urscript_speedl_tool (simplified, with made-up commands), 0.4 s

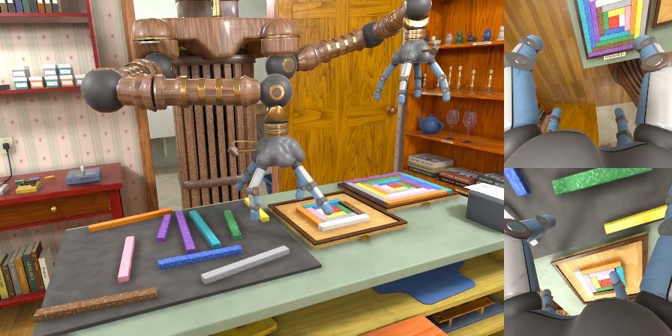R 55 342 857, 1 100 -1, 69 0 72, 154, tips 0 -87 179, 146 0 157, 0 87 179, -146 0 158. L 533 121 1233, 0 100 0, -59 0 -81, 195, tips 0 110 179, 110 0 179, 0 -110 179, -110 0 179. Camera 418, -1 27 96, 100 4 0

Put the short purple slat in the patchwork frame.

right: speedl(in_tool([0.175, -0.151, 0.000, -0.02, 0.00, -0.58]), a=5)
right: rq_move(53)
right: set_thumb([0.000, 0.000, 0.000])
right: set_index([0.000, 0.000, 0.000])
right: set_middle([0.000, 0.000, 0.000])
right: set_ring([0.000, 0.000, 0.000])
left: speedl(in_tool([0.000, 0.000, 0.000, 0.00, 0.00, 0.00]), a=5)
left: rq_move(0)
left: set_thumb([0.000, 0.000, 0.000])
left: set_index([0.000, 0.000, 0.000])
left: set_middle([0.000, 0.000, 0.000])
left: set_ring([0.000, 0.000, 0.000])
